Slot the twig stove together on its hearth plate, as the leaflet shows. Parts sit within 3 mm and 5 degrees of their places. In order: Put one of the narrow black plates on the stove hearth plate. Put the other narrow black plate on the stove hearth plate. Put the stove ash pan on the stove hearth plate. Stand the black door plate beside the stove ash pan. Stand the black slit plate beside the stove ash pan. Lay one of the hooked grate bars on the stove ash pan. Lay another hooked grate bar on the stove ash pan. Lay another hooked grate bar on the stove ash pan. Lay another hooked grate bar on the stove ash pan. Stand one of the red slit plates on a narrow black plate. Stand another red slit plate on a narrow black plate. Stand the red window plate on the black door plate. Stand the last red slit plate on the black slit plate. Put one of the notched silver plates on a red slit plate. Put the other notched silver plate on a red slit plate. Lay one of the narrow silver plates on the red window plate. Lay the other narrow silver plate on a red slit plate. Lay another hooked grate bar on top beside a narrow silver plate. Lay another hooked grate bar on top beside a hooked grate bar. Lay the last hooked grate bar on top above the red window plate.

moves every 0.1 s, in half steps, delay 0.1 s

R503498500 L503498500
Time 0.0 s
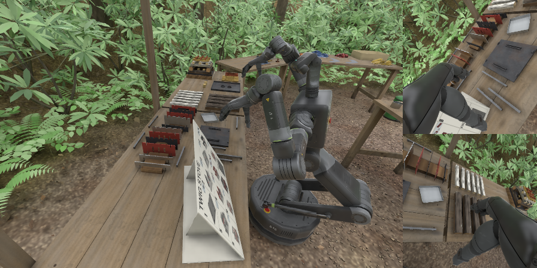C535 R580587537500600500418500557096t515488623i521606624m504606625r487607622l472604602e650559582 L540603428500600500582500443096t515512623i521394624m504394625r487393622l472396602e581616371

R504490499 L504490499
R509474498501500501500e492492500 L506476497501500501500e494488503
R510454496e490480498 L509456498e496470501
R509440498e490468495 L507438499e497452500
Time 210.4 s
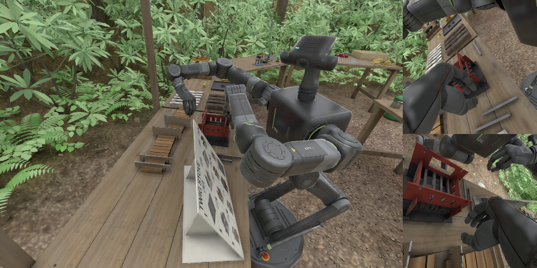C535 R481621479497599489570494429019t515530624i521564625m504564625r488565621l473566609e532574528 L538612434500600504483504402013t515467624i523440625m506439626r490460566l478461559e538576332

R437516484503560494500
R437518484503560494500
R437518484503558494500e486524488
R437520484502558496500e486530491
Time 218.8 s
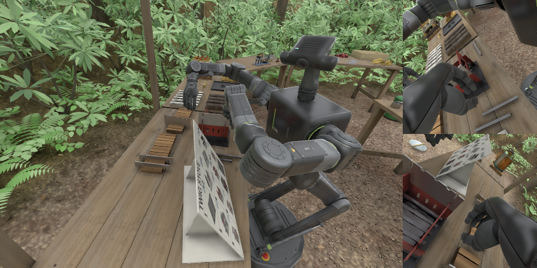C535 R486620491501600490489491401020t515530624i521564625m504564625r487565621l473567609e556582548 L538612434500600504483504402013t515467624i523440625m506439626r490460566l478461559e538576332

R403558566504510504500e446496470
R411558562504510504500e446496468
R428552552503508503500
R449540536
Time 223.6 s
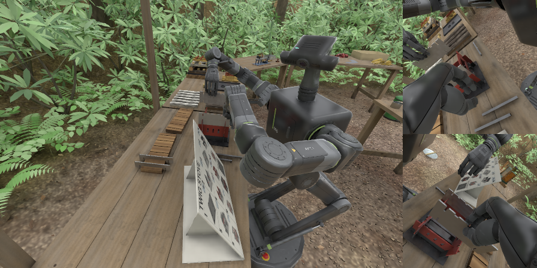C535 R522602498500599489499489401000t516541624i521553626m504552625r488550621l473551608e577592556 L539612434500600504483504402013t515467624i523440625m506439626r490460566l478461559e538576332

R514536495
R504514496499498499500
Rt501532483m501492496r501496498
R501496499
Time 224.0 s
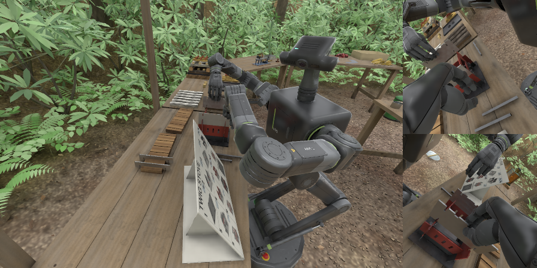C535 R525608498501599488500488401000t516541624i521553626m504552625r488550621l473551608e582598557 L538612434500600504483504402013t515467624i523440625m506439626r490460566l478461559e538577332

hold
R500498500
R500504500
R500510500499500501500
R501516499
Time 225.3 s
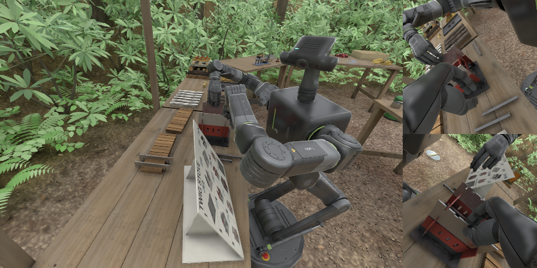C535 R525617498501599487501487401000t516541624i521553626m505552625r488550621l473551608e585600557 L538612434500600504483504402013t515467624i523440625m506439626r490460566l478461559e538576332

hold
R501498499
hold
R501500499t499524489i498484493m500494497r500498499
R501498499t499509497i499495498m500498499r500499500
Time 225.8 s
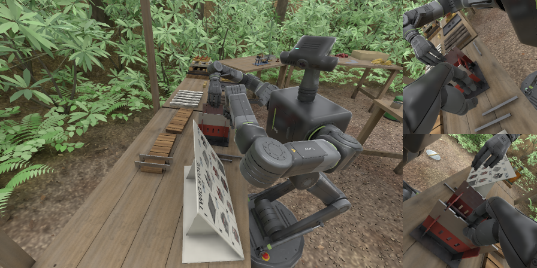C535 R525619498501599487501487401000t516541624i521553626m505552625r488550621l473551608e586601557 L539612434500600504483504402013t515467624i523440625m506439626r490460566l478461559e538576332

Rt500499500i501500500m500501500r500501500l500501500
R499496499t501499500i503501500m500501500r500501500l500502500
R500490497t501498500i501502500m500502500r500502500l500503500
R500464497t500498500i500502500m500502500r500503500l500503500
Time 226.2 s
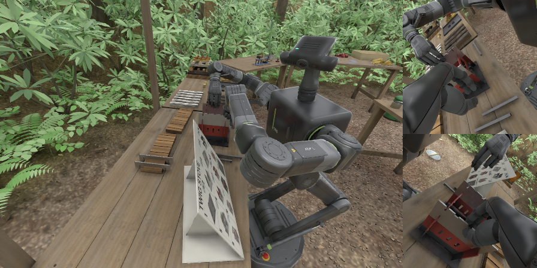C535 R525618498501599487501487401001t516538624i521555626m505553625r488551621l473552608e586601557 L539612434500600504483504402013t515467624i523440625m506439626r490460566l478461559e538577332

R495436491t500495500i500506500m500507500r500508500l499506500
R472426463501502501500t499489500i500510500m500512500r500514500l499513501
R445436431501502504500i500510500r500511500l500511501
R424464404503504506500i500506500m499507500r500509500l500509501
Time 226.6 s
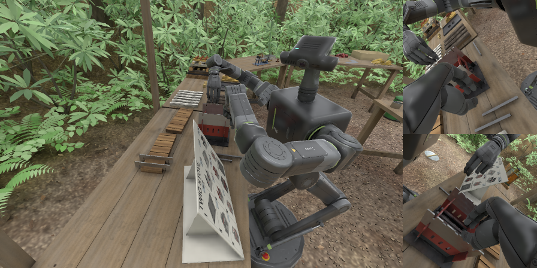C535 R520606492500599488500488401020t515529624i521565626m505564625r488564621l473564609e577593556 L539612434500600504483504402013t515467624i523440625m506439626r490460566l478461559e538576332

R415490394502504509500r500504500l500505500e415426472
R413510392502506509500
R413518395502504509500l500502500
R413526395502504509500
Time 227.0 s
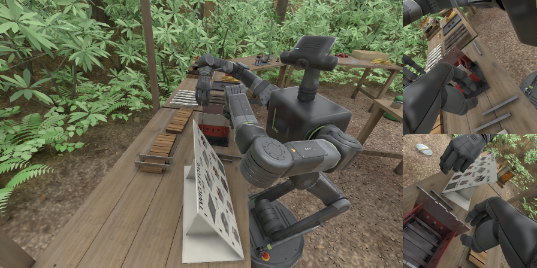C535 R503607472495599490498490401025t515527624i521567626m504567625r488567621l473569609e559579549 L538612434500600504483504402013t515467624i523440625m506439626r490460566l478461559e538576332

R413530392502504509500e411450440
R416534395501506510500
R417538397502506509500
R417540400502506509500
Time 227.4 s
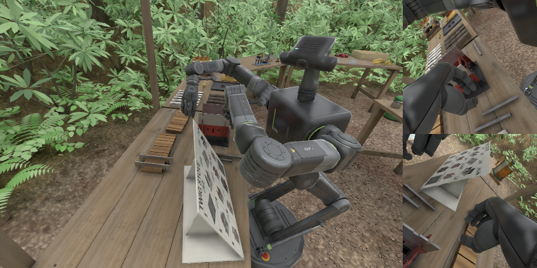C535 R488612455491599491496491401025t515527624i521567626m504567625r488567621l473569609e546572540 L538612434500600504483504402013t515467624i523440625m506439626r490460566l478461559e538576332

R416542398502504509500e417486411
R417544400501504510500e421496407
R417546400501504510500e424502399
R419548401502506509500
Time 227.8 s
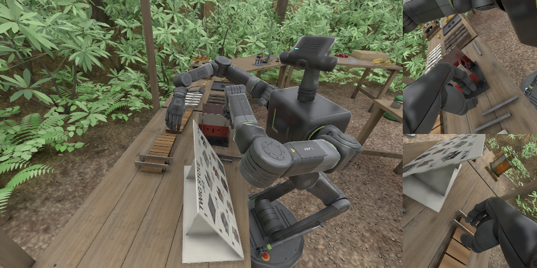C535 R470621433486599493493492401025t515526624i521567626m504567625r488567621l473569609e526569518 L538612434500600504483504402013t515467624i523440625m506439626r490460566l478461559e538576332

R419554401504506510500
R423554406502504509500
R428554414502504509500e453536391
R441550432501504507500
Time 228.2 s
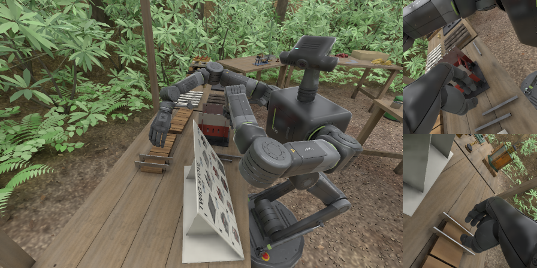C535 R456630417482598495491494401025t515526624i521567626m504567625r488567621l473569609e517573503 L538612434500600504483504402013t515467624i523440625m506439626r490460566l478461559e538576333

R459544451
R479528476501502504500
hold
hold
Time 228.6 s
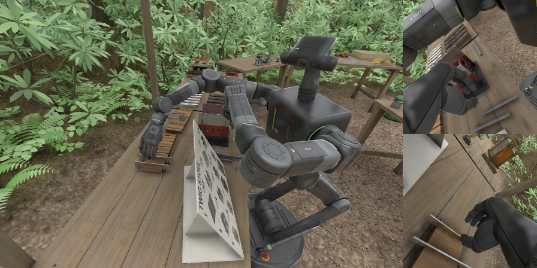C535 R449638408479598496490494401025t515526624i521567626m504567625r488567621l473569609e512579489 L538612434500600504483504402013t515467624i523440625m506439626r490460566l478461559e538576333

hold
hold
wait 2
R501500501
hold
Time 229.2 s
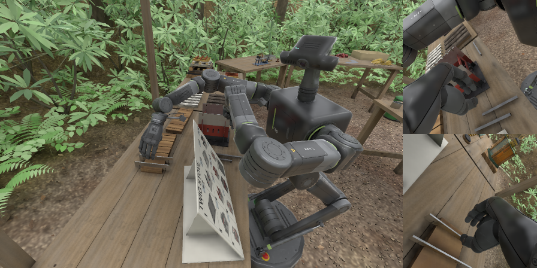C535 R449638408479598497489494401025t515526624i521567626m504567625r488567621l473569609e512579489 L538612434500600504483504402013t515467624i523440625m506439626r490460566l478461559e538576333

hold
hold
R504508499t500502500i500496500m500497500r500497500l500497500
R506522497t500504500i500494500m500495500r500495500l500495500
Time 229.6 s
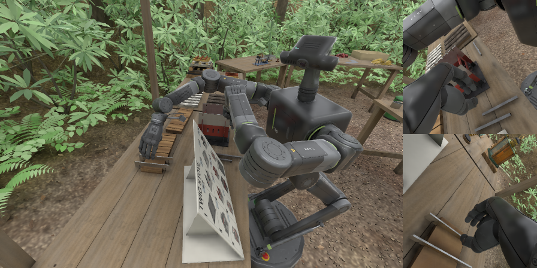C535 R448638409479598497489494401025t515527624i521567626m504567625r488567621l473569609e512579489 L538612434500600504483504402013t515467624i523440625m506439626r490460566l478461559e538576333

R506538497i500494499m500495500l500495500
R503544500t500504500i500493499m500495500r500495500l500495500
R503548500t500503500i500494500m500495500r500495500l500495500
R503546500t500503500m500495500r500495500l500495500e495528494
